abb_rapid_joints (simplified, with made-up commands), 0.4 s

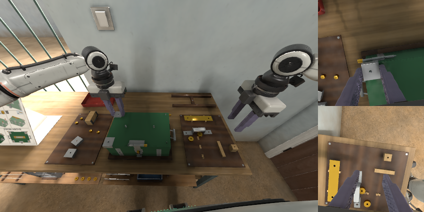R joints 120 75 -116 119 98 -89 139, 375 -350 952, 0 0 -100, -99 13 0, 52. L joints 89 33 -86 89 90 -93 49, 504 156 924, -1 0 -100, -12 -99 0, 37. Torso joints 347. Base. Head -6 46. Camera 150 -8 1317, 69 -7 -72, -10 -99 0
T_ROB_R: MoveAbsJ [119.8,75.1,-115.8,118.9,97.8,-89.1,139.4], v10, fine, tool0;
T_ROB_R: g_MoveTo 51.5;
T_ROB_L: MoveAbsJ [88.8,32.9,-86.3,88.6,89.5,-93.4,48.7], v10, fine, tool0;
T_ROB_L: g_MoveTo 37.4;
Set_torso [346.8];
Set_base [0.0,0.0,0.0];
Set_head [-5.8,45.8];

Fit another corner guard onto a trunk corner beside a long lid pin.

T_ROB_L: MoveAbsJ [88.9,32.9,-86.2,88.6,89.6,-93.5,48.7], v10, fine, tool0;
T_ROB_L: g_MoveTo 56.5;
Set_base [-0.2,0.0,0.0];
